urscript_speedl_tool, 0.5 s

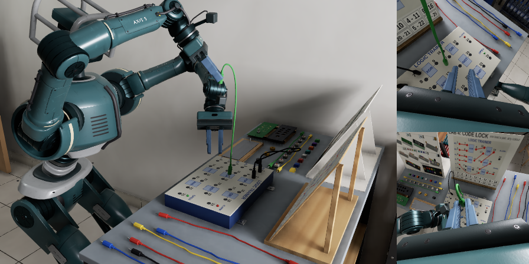R 54 212 983, 62 78 -2, -4 0 -100, 11. L 52 455 1035, -1 77 -64, -100 2 3, 22. Base. Camera 600, 0 36 93, 100 0 0

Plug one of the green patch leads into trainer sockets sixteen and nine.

speedl(in_tool([-0.026, -0.013, 0.035, 0.00, 0.00, 0.00]), a=5) # right
rq_move(254) # right
speedl(in_tool([0.000, 0.000, 0.000, 0.00, 0.00, 0.00]), a=5) # left
rq_move(203) # left
set_base([0.000, 0.000, 0.000])
